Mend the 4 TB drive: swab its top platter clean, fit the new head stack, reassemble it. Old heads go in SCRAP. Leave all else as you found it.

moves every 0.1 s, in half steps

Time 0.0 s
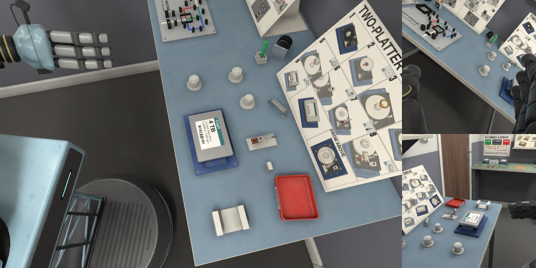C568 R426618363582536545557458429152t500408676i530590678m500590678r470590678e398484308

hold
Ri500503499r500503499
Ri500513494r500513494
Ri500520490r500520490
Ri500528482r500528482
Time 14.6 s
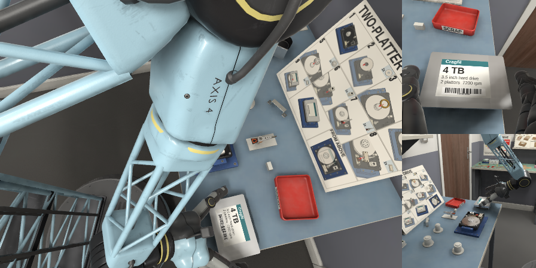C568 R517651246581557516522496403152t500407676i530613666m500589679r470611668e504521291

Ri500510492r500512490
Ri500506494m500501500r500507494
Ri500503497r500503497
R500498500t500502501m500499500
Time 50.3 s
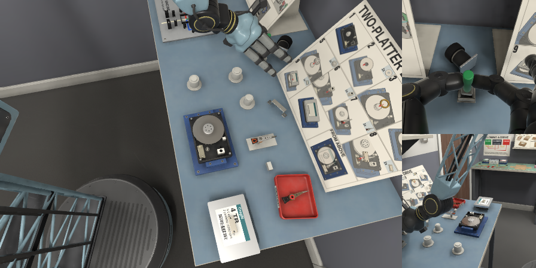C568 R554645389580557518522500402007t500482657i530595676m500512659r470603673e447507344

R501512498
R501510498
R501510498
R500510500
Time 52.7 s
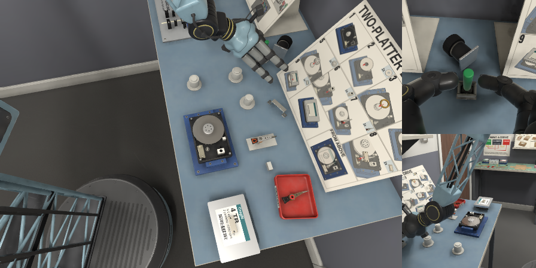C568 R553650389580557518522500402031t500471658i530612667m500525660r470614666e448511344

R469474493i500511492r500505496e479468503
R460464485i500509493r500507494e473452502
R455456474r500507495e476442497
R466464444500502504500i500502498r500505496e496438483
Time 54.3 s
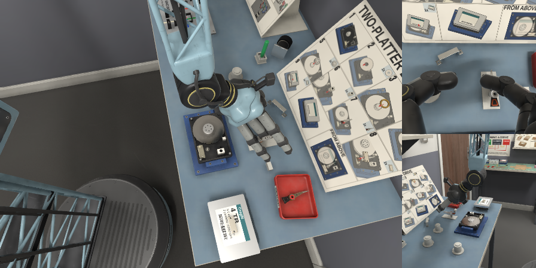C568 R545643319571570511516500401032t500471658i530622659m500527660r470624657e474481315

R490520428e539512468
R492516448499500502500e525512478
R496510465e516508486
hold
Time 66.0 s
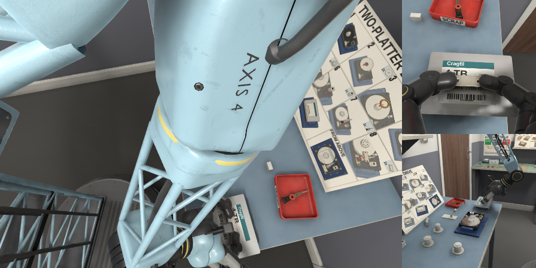C568 R520654248569571516523500403032t500470658i530622659m500525660r470619662e506505282

R500498500i500493506r500494505
R500496500t500508497i500492506m500487495r500494504
R500488500i500492506r500496503
R500480500i500492506r500496502
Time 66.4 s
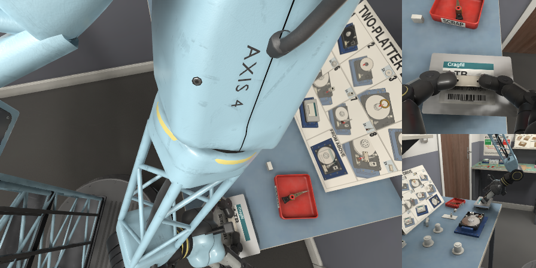C568 R520652248569571516523500403031t500470658i530613666m500525660r470611668e505503282

R500474500i500492505r500494503e491476504
R497468501i500492505r500496503
R491468518i500493504r500493504
R482472545i500492504
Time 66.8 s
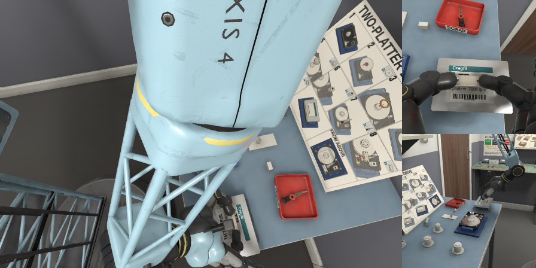C568 R519646250569571516523500403031t500470658i530604672m500525661r470604673e503496283

R472482572m500487494r500501499e461472563
R466490589i500494503
R463496595i500494503r500510494
R462498592498502499500e449486572
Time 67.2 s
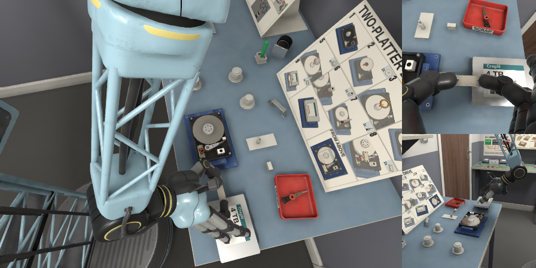C568 R511644268569571516523500403031t500470659i530597676m500525661r470604673e494492296

R461498593e444484576
R462500596e442484570
R464498593e443484561
R466500585e445484555
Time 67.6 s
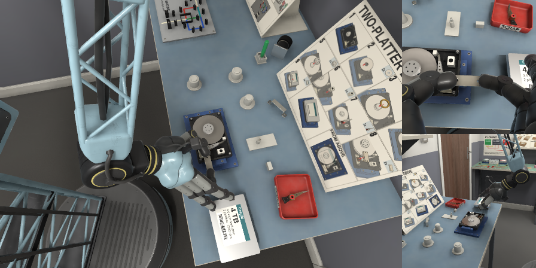C568 R503644288569571515522499402031t500470659i530595676m500525661r470606672e482488310

R470504571e455490545
R478516550e472508534
R488522528502502501500e488520523
R496522510e500524512
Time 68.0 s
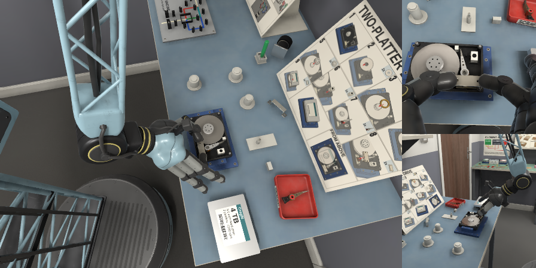C568 R499647297569571515521500402031t500470659i530595677m500525661r470606672e475489318

R499514502e505514503
R500508500500498500500
hold
hold
hold
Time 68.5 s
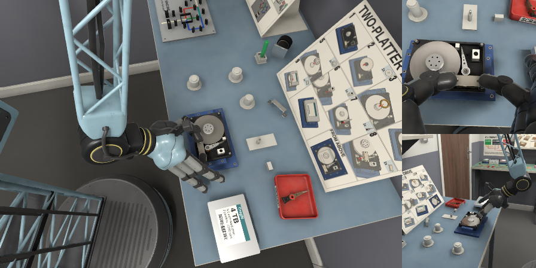C568 R499649297569571515522500402031t500470659i530595677m500525661r470606672e476492319

R501502498
R500506500500502500500
R500508500
R500510500500502500500
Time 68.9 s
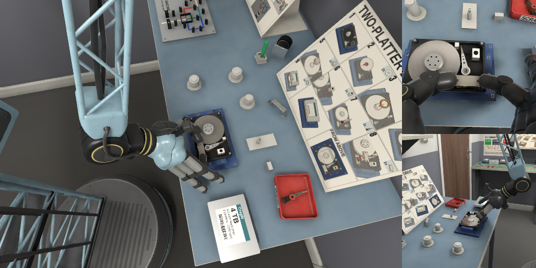C568 R499650297569571515521500402031t500470659i530595677m500525661r470606672e476493319

R499510497
R498510499
R498510499
R500510500
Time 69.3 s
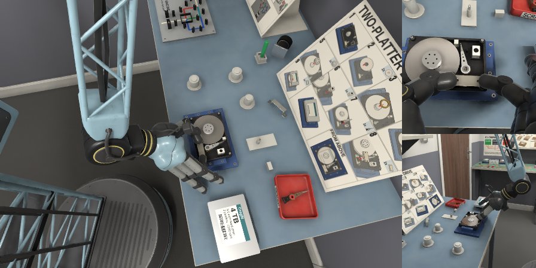C568 R499652297569571514520500402031t500470658i530595677m500525660r470606672e477495319

R501508498
hold
R500504500
R500504500500500500500
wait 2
R500502500t500504498m500493497r500501499
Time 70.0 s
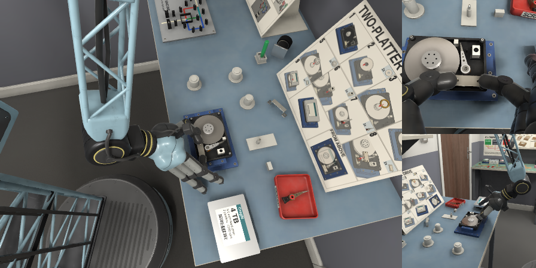C568 R499653297569570514520500402031t500470658i530595677m500525660r470606672e477496319

R500500500501500498500t500500499m500499500r500501500
Rt500499500m500501500
R500498500500500500500r500502499
Rt500498500m500502500
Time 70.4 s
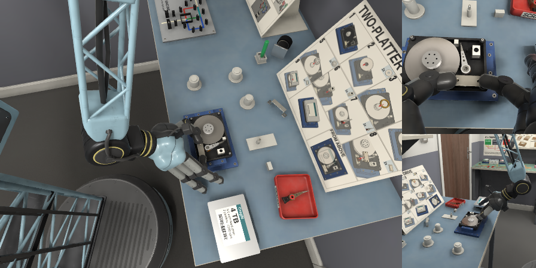C568 R499652297570570515520500402033t500469658i530595677m500525661r470606672e477496319

Rt500497500i500511494m500505500r500507495
R501492498t500494500i500517491m500508500r500511492
R501482498t500496500i500520488r500510493
R500470500i500516489r500511491
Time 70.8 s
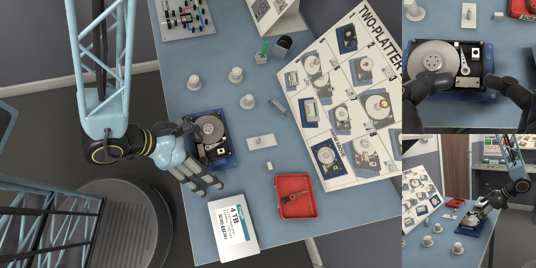C568 R499650297570570515520500402044t500465658i530612667m500533661r470616664e477494319

R498464499i500513490r500509492e488454493
R500474500i500510492m500500499r500505496e489468495
Re496488500
Rr500505496
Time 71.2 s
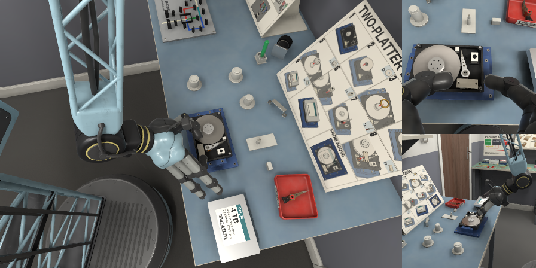C568 R499646297570570515520500402045t500464658i530624658m500533660r470622660e475488317

Rr500504497
R500498496t500498502i500501499m500503502
R508488476t500494507m500507507
R516480456t500492511m500506510
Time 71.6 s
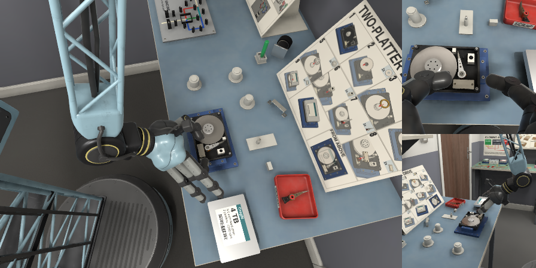C568 R500644294570570514520500402054t500461662i530625657m500538664r470624657e476488316

R523480432501500498500t500491514m500509514e534496460
R528486416501498494500t500490511m500506510e546516460
R531494408503498492500t500490507m500512507e555536456
R532500407504498490500t500489503m500513503e559548454
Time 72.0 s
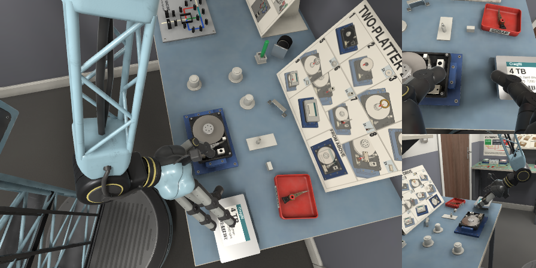C568 R507642277572567516521501402077t500448676i530625657m500549677r470625657e485490308

R530502406502500489500t500489501m500514502
R529504407502500489500t500489500m500513501
R530504410502498489500t500488499m500512500e554558447
R530504413502498489500t500488500m500511500e548556450
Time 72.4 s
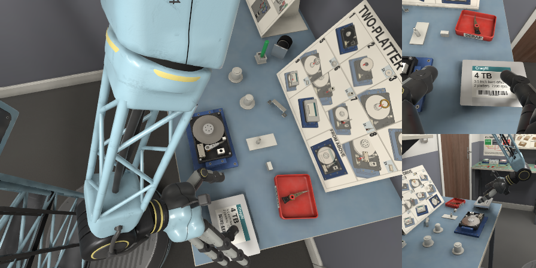C568 R513642258576562518522500403107t500435676i530625657m500565678r470625657e497501296

R524502428502500489500t500486500m500511500e538552453
R519502443503500492500t500487500m500511500e530540460
R514502459t500488500m500512500
R510502473500500496500t500487500m500512500
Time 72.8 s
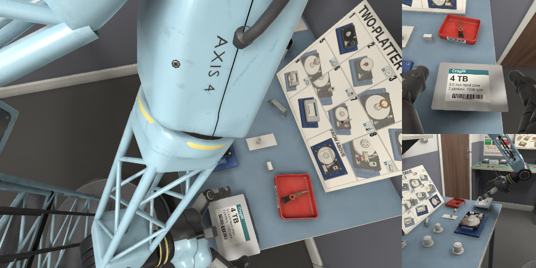C568 R517643247579558519523501403136t500420676i530625657m500579678r470625657e504509288

R504500486499500497500m500511499
R500500496t500493501m500509500
hold
Rt500495499
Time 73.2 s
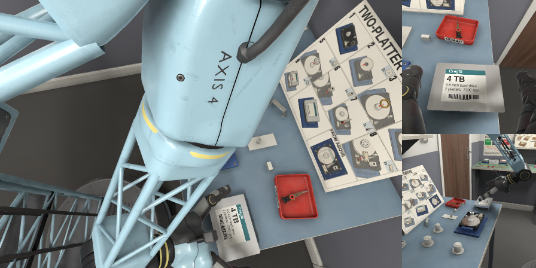C568 R517643246580558519523500403152t500411677i530625657m500591678r470625657e505510287

R500502500t500496499
R498520499
R498542499e507550500
R500550500e508554503
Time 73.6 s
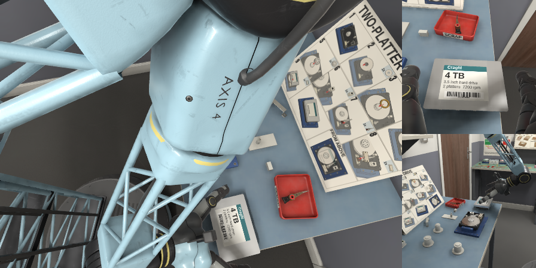C568 R517648246580558519523500403152t500407676i530625657m500591678r470625657e506515286

R499546502e506552499
R497534501e505538496
R500524500e503524499
R499516502
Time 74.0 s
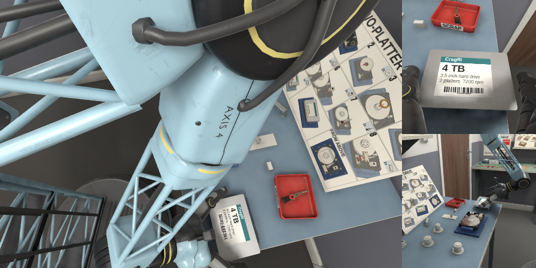C568 R517655246580558519523500403152t500407676i530625657m500591678r470625657e507523286

R499512502
R500506500
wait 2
Rt500501500m500499500
Rt500505500m500495500
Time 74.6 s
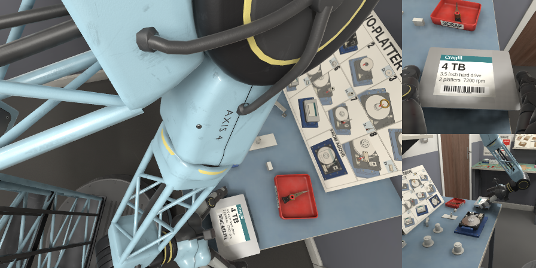C568 R517656246580558519523500403152t500407676i530625657m500590678r470625657e507524286

hold
Rt500505500m500496500
Rt500504500m500496500
Rt500504500m500496500
Rt500504500m500496500
Rt500501501m500497501
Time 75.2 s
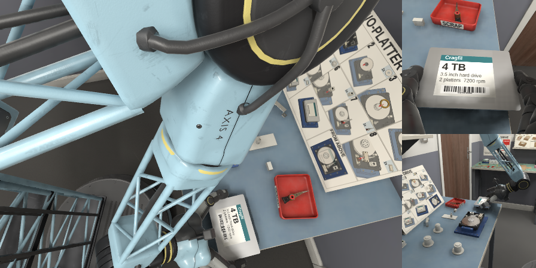C568 R517656246580558519523500403145t500415676i530625657m500583678r470625657e507524286

Rt500509503i500495504m500484504r500495504
Rt500517505i500493506m500471506r500493506
Rt500521505i500493506m500466505r500493506
R500498500t500522504i500492506m500467504r500492506
R500494500i500492506r500492506
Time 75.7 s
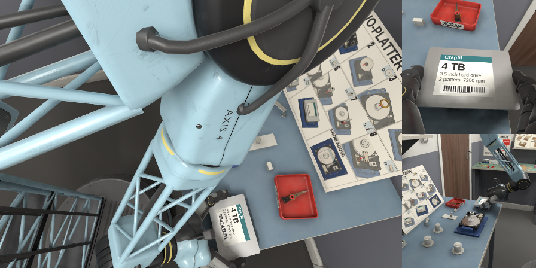C568 R517656246580558519523500403141t500416677i530617663m500580679r470617663e507524286

R500484500i500492506r500492506
R500476500i500492505r500492505
R500466500i500492505m500466504r500492505e494466506
R498458503i500492505r500492505e490460508
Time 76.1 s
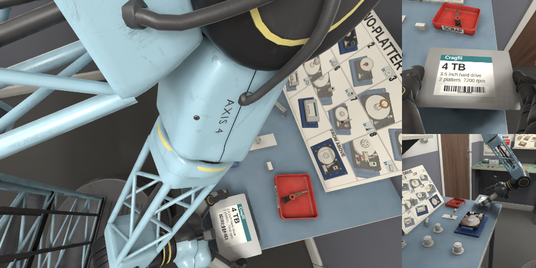C568 R517652246580558519523500403141t500417677i530607670m500580679r470607670e506519286

R493454531i500492505r500492505e479450522
R486458564501502498500e468440544
R481472592e459446559
R479488607e454460563
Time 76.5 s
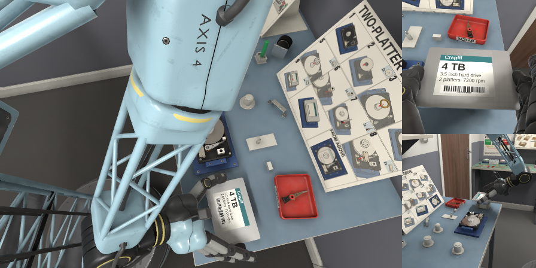C568 R515643258580557518522500402141t500416676i530600675m500580679r470602674e500508294

R477498610e451464568
R477498610e447466566
R477498610e446468561
R477498610e446466556
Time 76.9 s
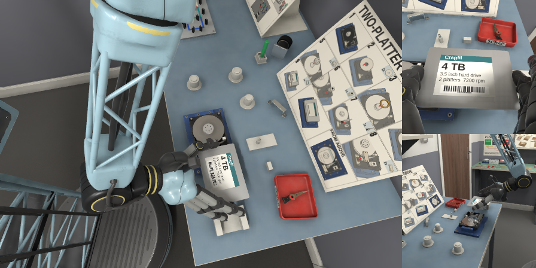C568 R510643281580557518522500402141t500416676i530599675m500580679r470602674e489501308

R477498610e444470552
R479498607e447468547
R480500589
R484500568
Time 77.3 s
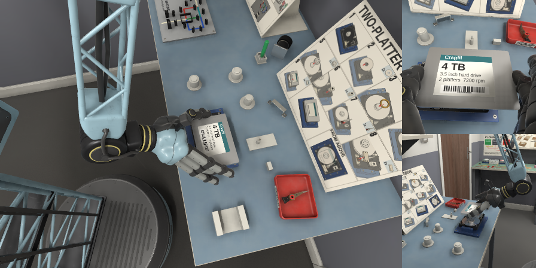C568 R505643302580557518522500402141t500416676i530599675m500580679r470602674e478495318

R489506540
R495512523
R499510509
hold
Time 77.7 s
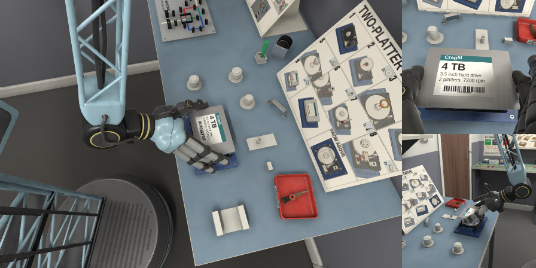C568 R503645309580557518522500402141t500416676i530599675m500580679r470602674e476496320

hold
Ri500505497m500467503r500505497
Ri500511494r500511493
Ri500511493r500511493
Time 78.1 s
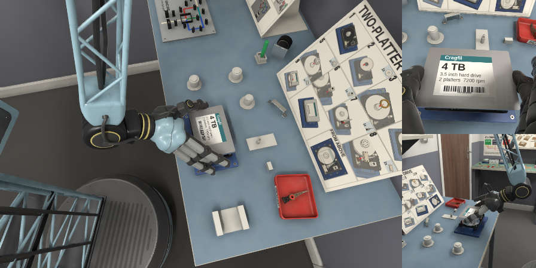C568 R503645309580557518522500402141t500416677i530607671m500580679r470608670e476496320

Ri500511493r500511493
Ri500504497m500467504r500511492
Rr500510492
Ri500504497r500507494
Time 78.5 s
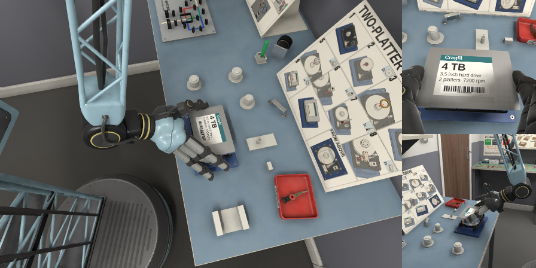C568 R503645309580557518522500402141t500416677i530613667m500580679r470620661e476496320

Ri500506496r500505495
hold
hold
R497510501
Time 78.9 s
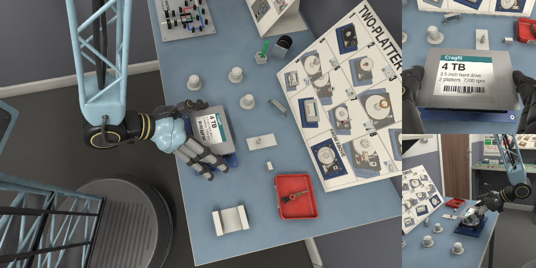C568 R503645309580557518522500402141t500416677i530617664m500580679r470620661e476496320

R497520501499502502500
R497524501
R498522499
R497520498
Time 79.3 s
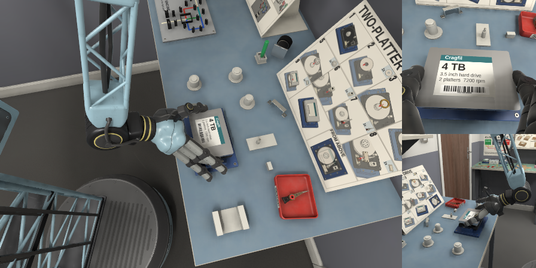C568 R503650309580558517521500402141t500416677i530617664m500580679r470620661e477501321

R500516500e496518510
R500512500e497510508
R498508499
R498506499
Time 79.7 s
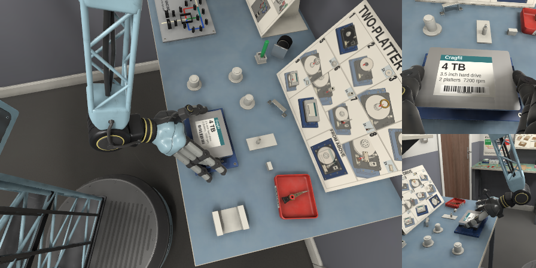C568 R503652309580558517521500402141t500416677i530617664m500580679r470620661e477504322

R500504500
R500504500
hold
hold
R500502500498500499500t500510502i500502498m500483503r500502498
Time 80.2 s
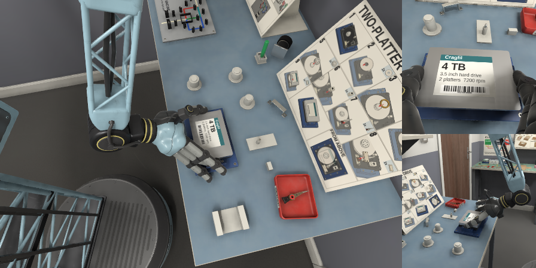C568 R503653309580558517521500402141t500416677i530617664m500580679r470620661e477504322

R500500500t500500501i500501500m500500501r500501500
R500500500500500500500t500499500m500501500
Ri500501499r500501499
Rt500499500m500499500r500499501
R500498500i500499501m500500501r500497502
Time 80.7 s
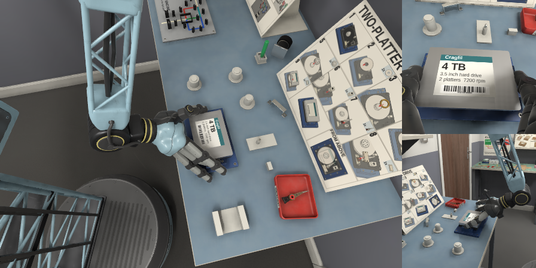C568 R503653309580557517521500402146t500414676i530617664m500583678r470620661e477504322

R500490500t500496501i500500501m500504501r500499501
R500480500t500493500i500504497m500507500r500504497
R499468497t500495500i500506495r500506495
R499456497r500504496
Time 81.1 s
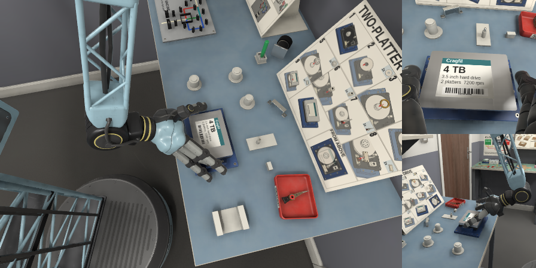C568 R503649309580557517521500402152t500407676i530620662m500590679r470621660e477500321

R502438501i500505496r500503497e486428484
R500424500r500504496e477412481
R500430500i500502498e477418481
R500448500i500502498e482440484
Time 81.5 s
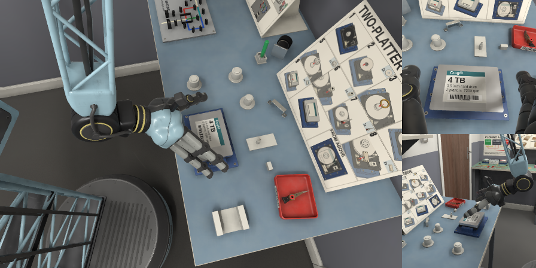C568 R503635309580558517521500402152t500407676i530622659m500591678r470621661e473484317

R502474501i500503497e491468492
R502490501500500500500
hold
hold
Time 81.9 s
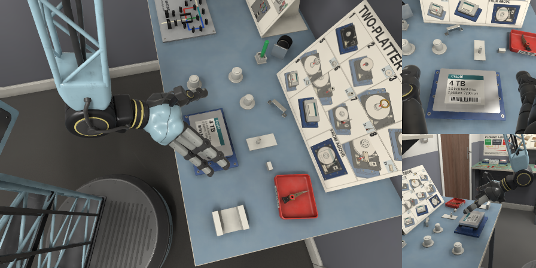C568 R503631309580558517521500402152t500407676i530622659m500591678r470621660e472480316

hold
hold
hold
hold
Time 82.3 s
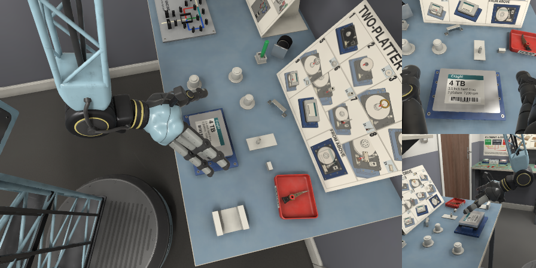C568 R503631309580558517521500402152t500407676i530622659m500591678r470621660e472480316

hold
hold
hold
hold
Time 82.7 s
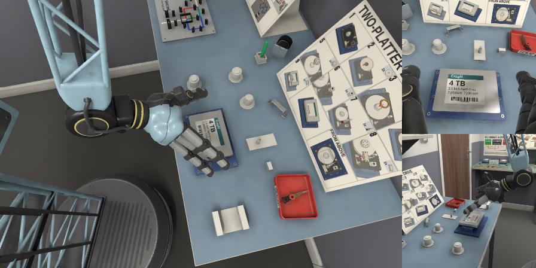C568 R503631309580558517521500402152t500407676i530622659m500591678r470621660e472480316

done
